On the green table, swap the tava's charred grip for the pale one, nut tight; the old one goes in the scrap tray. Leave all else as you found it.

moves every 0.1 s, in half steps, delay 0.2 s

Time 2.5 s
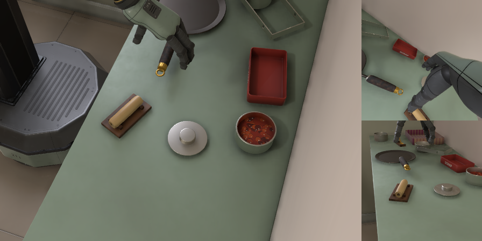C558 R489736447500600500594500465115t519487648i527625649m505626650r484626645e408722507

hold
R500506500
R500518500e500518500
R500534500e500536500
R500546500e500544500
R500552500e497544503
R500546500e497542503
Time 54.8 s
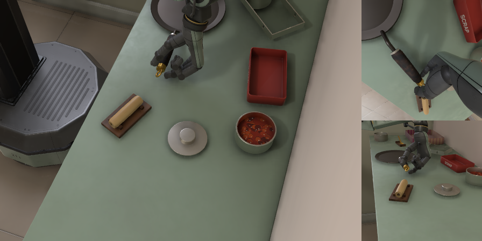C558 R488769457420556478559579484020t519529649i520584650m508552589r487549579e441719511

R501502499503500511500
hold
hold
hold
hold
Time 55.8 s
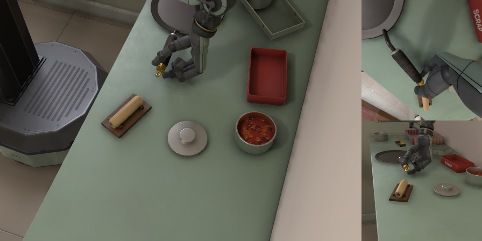C558 R488769457413545480548586487016t519532649i520582650m508552589r487549579e448706508

R500500500501500499500t501500500i501494500
R500500500499500493500i500496500
R499498499497500486500t501507498i501494498
R497496500496500482500t501515496i502489496m500500497r500500497
R496496501493500479500t501520495i502485495m500500496
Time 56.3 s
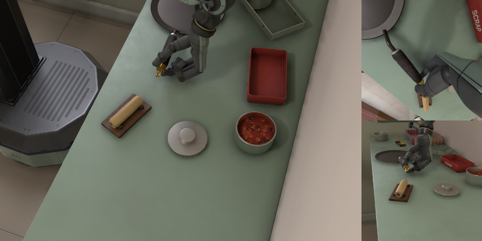C558 R488769457414547479550585486011t520534649i521575651m508552589r487549579e447709509

R496496501494500477500t501518495i502485495r500500496
R497496500494500477500m500500496r500500497
R497498500493500476500r500500497
R496496501492500469500m500500496r500500497
R494496500492500466500m500500496r500501497
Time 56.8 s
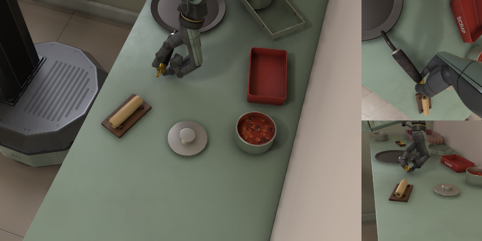C558 R488769457425561477565574483007t520537649i521574650m508552585r487549575e437725512

R493496501490500462500
R493496501489500458500m500500497r500501497
R490496501489500452500m500500497r500501497
R490498501487500448500
R490498501486500446500i502484495m500501498r500501498
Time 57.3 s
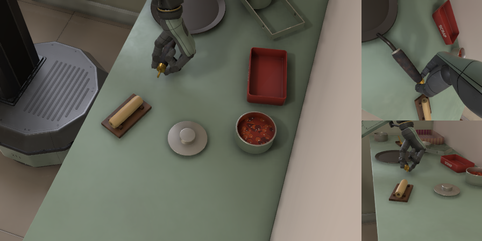C558 R487769457452582469587543477007t520537649i521574650m508553579r487550570e421741518

R489500503486500446500
R489500503486500449500
R490502501486500449500
R490502501487500448500
R490502501487500450500
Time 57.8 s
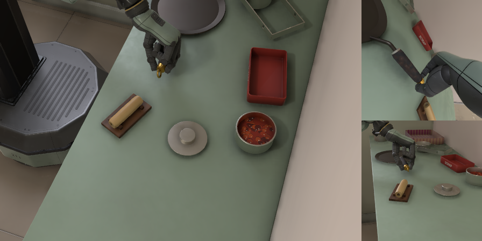C558 R487768458496590457596493475008t520537648i521574650m508554576r487551567e397756530

R492504503487500453500
R493504501487500456500t501514496i503486495r500501500
R493504501487500456500t501516496i503484495
R493504501489500458500
R496504501492500469500t500512497i501489497
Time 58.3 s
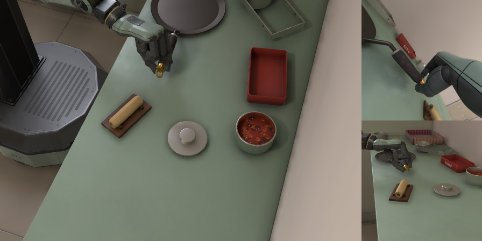C558 R486769458531579448585452477008t520537648i521574650m508554576r487551567e376762543

R497504500494500480500t501514496i502487496
Ri502486496
R500500500t500509497i501491497
Rt500507498i500492498
Rt500507498
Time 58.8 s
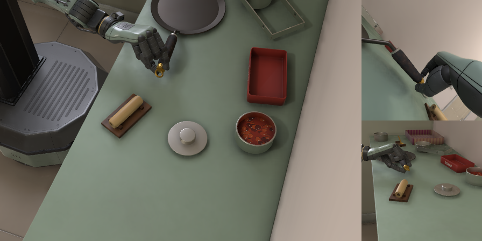C558 R486769458552563442567428482008t520537649i522575650m508554576r487552567e369763549

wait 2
Rt500505499i501495499
Rt500501500i500499500
Rt500499500i500501500
hold
R501498499501500507500t500499500i500501500
R503498500504500518500i500501500
R506496500508500531500t500496500i499504500
R506494497511502540500t500494500i499507500m500499505r500498504
R506494497511502542500t500495500r500497507
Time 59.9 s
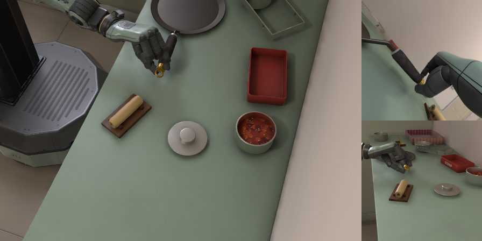C558 R486769458548567443572433481012t520534649i521577651m508554576r487552567e371763548

R507496499511500545500t500498500m500497506r500497508
R508496497513500547500m500500507r500499507
R508498497513500550500r500500505
R510498499514500551500i500499499m500502504r500500503
R511498500514500554500m500500503r500500502
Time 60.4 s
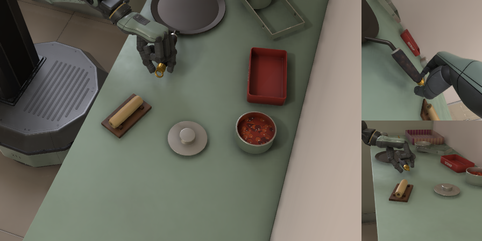C558 R486768457520584450590464476019t520529649i520584651m508551582r487548575e385761537

R511500497515500558500m500500503
R511500497517500559500
R511500497515500558500
R511502500514500554500
R508502500513500547500
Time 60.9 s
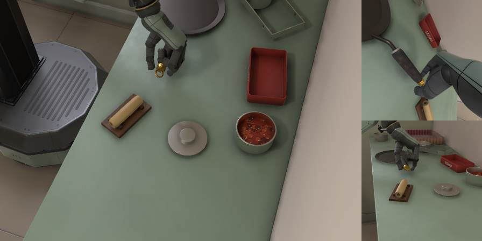C558 R487769457470588464594521475020t520529649i520583650m508552589r487549580e411749522

R508502500511500542500
R506504500511500540500
R504504499508500534500
R504504499507500527500
R504504499507500524500
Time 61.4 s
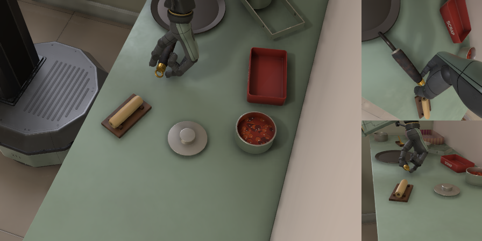C558 R488769457433570474575564480020t520529649i520583650m508552589r487549580e432731514

R503504500506500523500
R503504500506500523500
R503504500506500520500
R504502499506498517500
R503502500503498511500
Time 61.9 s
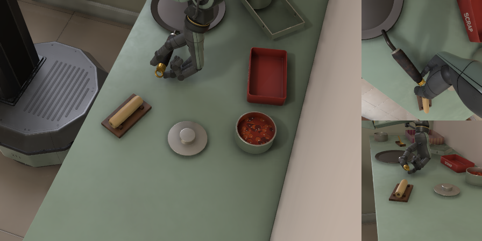C558 R488769457418553478556581484020t520529649i520583650m508552589r487549580e443716510

R500500500501500504500
hold
R500500500
hold
hold
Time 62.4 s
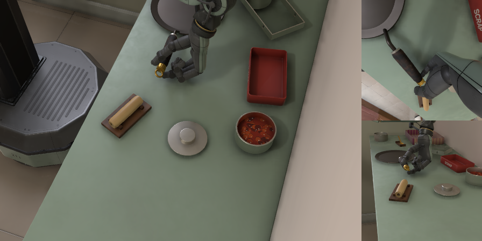C558 R488769457413545480548587487020t520529649i520583650m508552589r487549580e448706508

hold
Rt500504500i500498500
Rt500506500i500496500
hold
Rt500505500i500496500
Rt500504500i501496500
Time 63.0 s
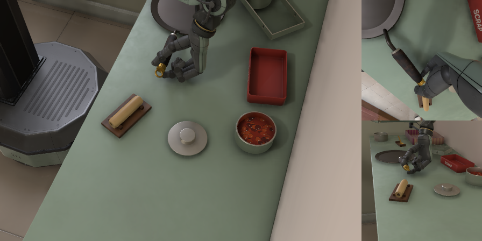C558 R488769457413545480548587487017t520531649i520582650m508552589r487549580e448706508

Rt500500499i501496500
Ri500496500
Rt500502500i499500500
Rt500509498i500495498m500500499r500500499
Rt501515497i502489497m500500496r500500496
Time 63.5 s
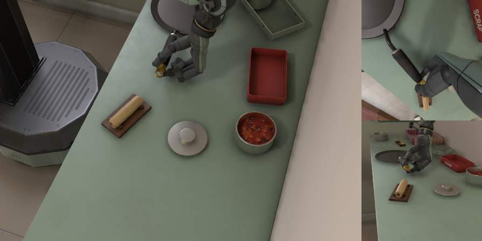C558 R488769457413546480548587487011t520535648i521576650m508552589r487549580e448706508

Ri502490497
Rt501512497m500500496r500500496
Rt500512497i501489497m500500496r500500497
Rt501514496i502488496m500500496r500500497
R501500501499500496500t501516495i502486496m500500496r500501497
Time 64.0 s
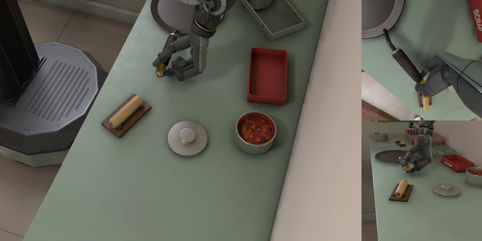C558 R488769457413545480548587487008t520537649i521576650m508553585r487549575e448706508

R500498500497500489500m500500496r500501497
R500498500496500484500m500500496r500501497
R499498501494500480500m500500497r500501497
R497498500494500477500m500501497
R496498501494500477500r500501498
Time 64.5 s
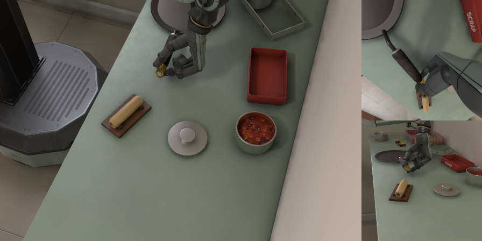C558 R488769457418553478556581485007t520538648i521576650m508553578r487550570e444714510

R496498501494500477500
R494496500493500473500
R494496500492500466500
R493496501492500463500
R493496501490500459500
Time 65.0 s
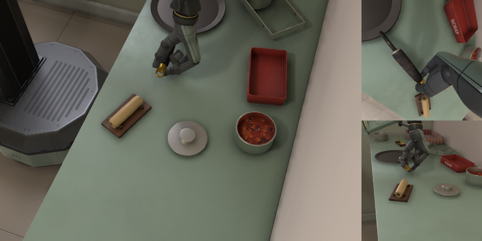C558 R488769457431568474572566480007t520538648i521576650m508554576r487551568e433729514

R492496500487500453500
R490496501487500450500
R489498503487500448500
R489498503486500446500
R489500503486500446500
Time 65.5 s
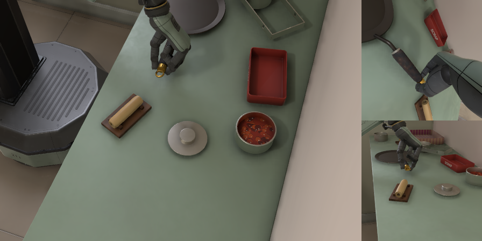C558 R487768457464587466592529475007t520539648i521576650m508554576r487551567e415746521

R489500503486500446500
R489500503487500448500
R490502501487500450500i502484495r500501500
R492502503486500452500
R492502503487500453500
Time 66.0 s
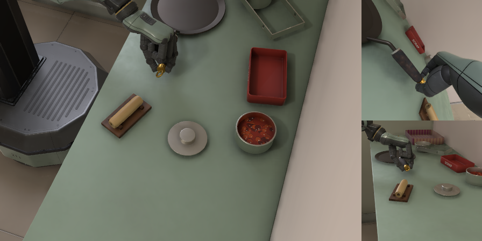C558 R486769457513587453593473475007t520539648i521576650m508554576r487551567e389759534

R493502501489500455500
R493502501487500456500
R493502501489500463500
R496502501493500473500
R497500500496500484500
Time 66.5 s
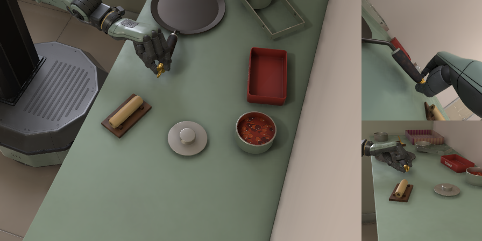C558 R486769458546569444573435480007t520538648i521576650m508554576r487552567e372763546

hold
hold
Rt501513497i502487496
Rt500506498i501494498
Rt500500499i500501500
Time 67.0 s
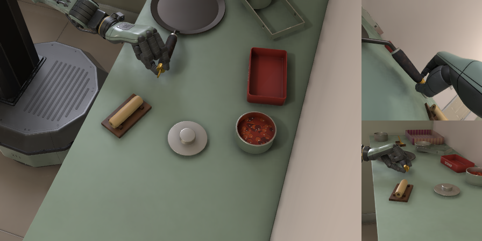C558 R486769458552563442567428482007t520538648i521575650m508554576r487552567e369763549

R500498500500500503500t500500499
R500496500501500510500t501500500i500501500
R503496500504500518500t500500501i500501500
R506496500507500530500t500499500i500502500
R507496499510500538500t499495500i499505500m500499502r500499502
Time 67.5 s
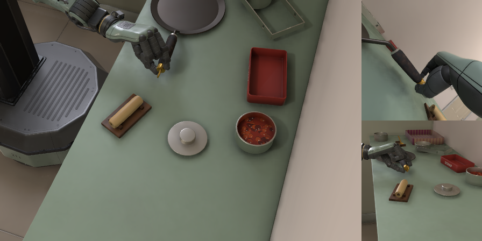C558 R486769458549566443570431481011t520535648i521577650m508554576r487552567e370763548

R506496497513500544500t499494500m500499507r500498506
R507496499513500547500m500498509r500499506
R508494497511502545500t500498500i500501500m500500507r500499507
R508498497511502548500m500501505r500499506
R510498499514500551500m500501504r500498505
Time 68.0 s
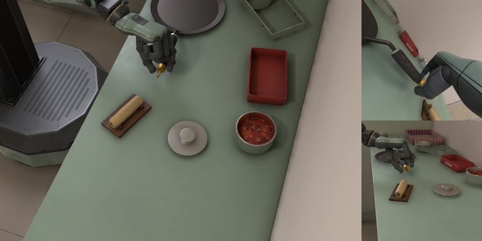C558 R486768457524583450589460477019t519530649i520582650m508552582r487550573e381761540

R511498500515500555500
R511500497515500558500m499500502
R511502497517500559500m499500502
R510502499515500558500
R511502500514500554500m500500501
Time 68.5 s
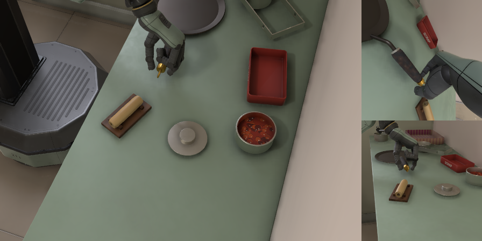C558 R487769457475589462595516474019t519529649i520583650m508552588r487548579e405752525

R508502500514500548500
R507502499511500542500
R507504499510500538500
R506504500508500534500
R504502501507500527500
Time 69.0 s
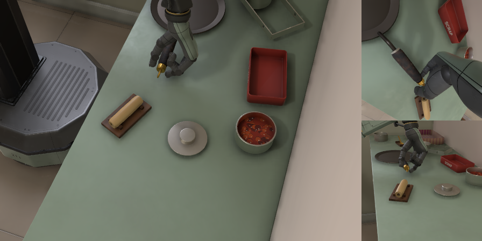C558 R488769457436572473577561479019t519529649i520583650m508552590r487548579e428735515

R503504500506500523500
R503504497506500523500
R503504497507498524500
R503502500506498520500
R503502500504500516500
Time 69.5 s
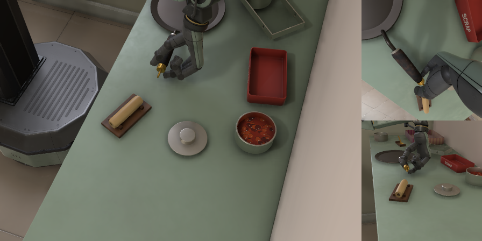C558 R488769457419554478558580484019t519529649i520583650m508552590r487548579e441720511

R503502500503500511500
hold
hold
hold
R500500500500500500500
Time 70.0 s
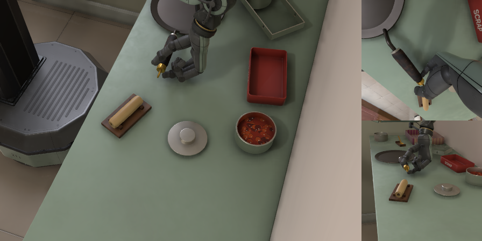C558 R488769457413545479548587487019t519529649i520583650m508552590r487548579e448706508

hold
hold
Rt500503500i500497500
Rt500505500i500495500
hold
Rt500504500i500495500
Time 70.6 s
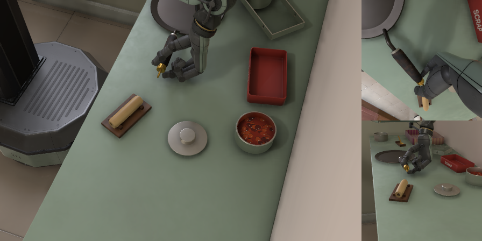C558 R488769457413545479548587487018t519530649i520582650m508552590r487548579e448706508

Rt500504500i501495500
Ri501495500
R500500500499500493500t500502499i500497499
R499498501497500486500t501508498i501491497m500500497r500500498
R497496500496500482500t501514496i502486495m500500496r500500496
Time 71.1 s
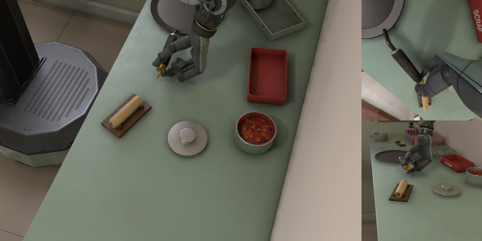C558 R488769457413545479548587487010t520535649i521577651m508552590r487548579e448706508

R497496500494500480500t501516495i502485495
R499496501494500477500t501516495i502485495m500500496r500500496
R497496503494500477500m500500496r500500497
R496496501493500476500t502515496m500500496r500500497
R496494501493500470500m500500496r500501497
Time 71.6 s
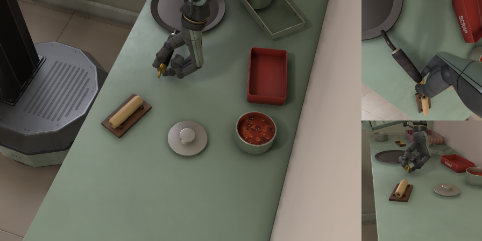C558 R488769457423559477563576483008t519537648i521575650m508553585r487548575e439722512

R494494503492500466500
R493494501490500462500m500500496r500501497
R492494503489500458500
R492494503487500453500m500501497r500501498
R490496501487500450500
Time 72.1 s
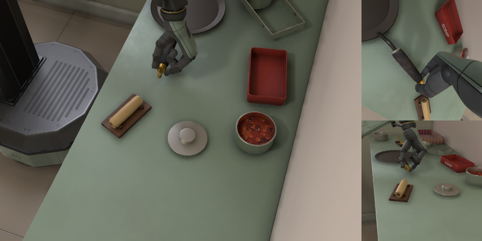C558 R488769457444578471583552479008t520537648i521575650m508553579r487549570e426737516

R489496503487500448500r500502499
R489496503486502446500
R489498503486500446500
R489500503487500448500
R489500503487500448500
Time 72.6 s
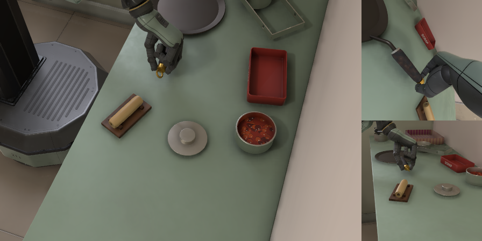C558 R487769457490591459597499474009t520537648i521575650m508554576r487552568e403754527

R492500503487500450500
R492502503487500453500
R493502504487500456500
R493502504487500456500
R494504503489500458500
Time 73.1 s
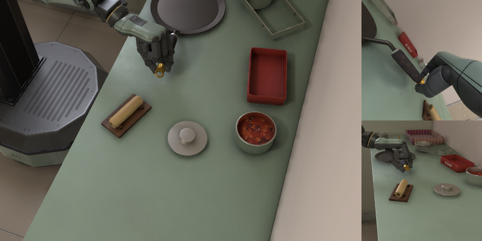C558 R486769457527582449587457477009t520536648i521575650m508554576r487552568e380762541

R494502503492500466500
R496502501493500479500
R499500496496500490500
R499498493
hold
